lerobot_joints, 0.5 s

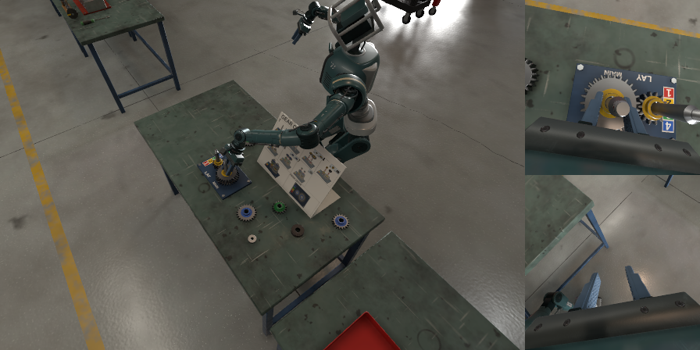R joints 116 108 -93 130 -89 82 12, 345 -416 241, 49 9 -87, 19 -98 0, 45. L joints 95 65 -113 80 -113 58 66, 557 526 79, 37 33 -87, 65 -76 -1, 34. Torso joints 329. Base. Camera 225 1366 1213, 11 -59 -80, -99 -17 -1
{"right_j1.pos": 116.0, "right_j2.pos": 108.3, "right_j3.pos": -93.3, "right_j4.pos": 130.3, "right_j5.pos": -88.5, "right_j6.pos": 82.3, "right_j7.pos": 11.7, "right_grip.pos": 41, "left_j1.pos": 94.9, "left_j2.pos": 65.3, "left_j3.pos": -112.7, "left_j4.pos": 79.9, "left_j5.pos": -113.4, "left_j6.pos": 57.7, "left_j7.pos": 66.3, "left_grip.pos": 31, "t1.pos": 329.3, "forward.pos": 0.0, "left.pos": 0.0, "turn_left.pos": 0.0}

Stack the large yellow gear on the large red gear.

{"right_j1.pos": 116.0, "right_j2.pos": 108.4, "right_j3.pos": -93.4, "right_j4.pos": 130.3, "right_j5.pos": -88.5, "right_j6.pos": 82.2, "right_j7.pos": 11.7, "right_grip.pos": 41, "left_j1.pos": 94.9, "left_j2.pos": 65.5, "left_j3.pos": -112.7, "left_j4.pos": 80.1, "left_j5.pos": -113.4, "left_j6.pos": 57.8, "left_j7.pos": 66.4, "left_grip.pos": 43, "t1.pos": 329.4, "forward.pos": 0.0, "left.pos": 0.0, "turn_left.pos": 0.0}
